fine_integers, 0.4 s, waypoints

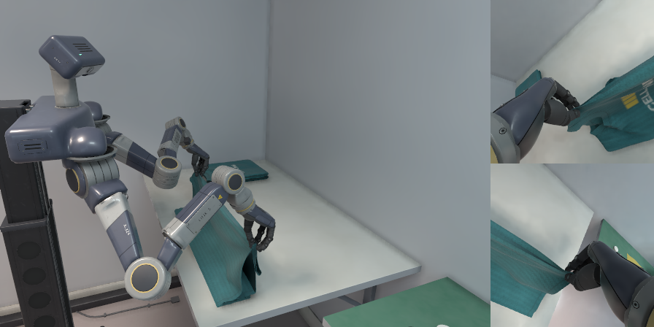R 492 -317 978, -11 0 -99, 99 0 -11, 0, tips 15 36 124, 21 50 126, 2 49 125, -13 47 122, -27 49 109. L 493 299 977, -10 -1 -99, -99 0 10, 1, tips 16 -36 125, 22 -53 126, 5 -51 126, -13 -47 122, -28 -49 109. Base. Camera 121 -1114 1524, 37 87 -32, 92 -38 1
49169,-31695,97751,-21621,-21691,1139,0,1507,3611,12430,2110,5013,12557,187,4860,12515,-1276,4716,12182,-2716,4892,10945,49262,29886,97742,21638,-21681,-1055,118,1556,-3587,12525,2223,-5285,12625,537,-5124,12649,-1263,-4715,12164,-2787,-4946,10947,0,0,0

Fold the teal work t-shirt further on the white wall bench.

51967,-31698,94234,-21631,-21697,1163,0,1931,7046,10743,1883,2965,11545,474,3919,12007,-1274,4774,12180,-2707,4889,10945,52117,29960,94240,21659,-21687,-1075,0,1991,-7335,10669,1883,-3181,11610,503,-3936,12008,-1257,-4755,12151,-2779,-4944,10948,61,16,-4
